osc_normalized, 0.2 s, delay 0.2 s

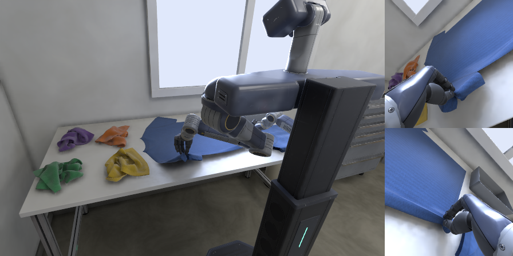R 463 -246 841, -2 0 -100, 100 0 -2, 0, tips 15 37 124, 21 50 126, 6 51 125, -13 47 122, -28 49 109. L 378 224 893, -2 0 -100, -100 0 2, 0, tips 14 -40 124, 22 -49 125, 4 -49 126, -12 -47 122, -28 -49 110. Base. Camera -473 511 1491, 83 -31 -46, -33 -94 4

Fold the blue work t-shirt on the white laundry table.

[0.046, 0.000, 0.035, -0.002, 0.035, 0.000, 1.00, 0.000, 0.000, 0.000, 0.000, 0.000, 0.000, 0.000, 0.000, 0.000, 0.000, 0.000, 0.000, 0.000, 0.000, 0.000, 0.120, 0.003, 0.081, 0.012, 0.029, 0.000, 1.00, 0.000, 0.000, 0.000, 0.000, 0.000, 0.000, 0.000, 0.000, 0.000, 0.000, 0.000, 0.000, 0.000, 0.000, 0.000, 0.000, 0.000, 0.000]
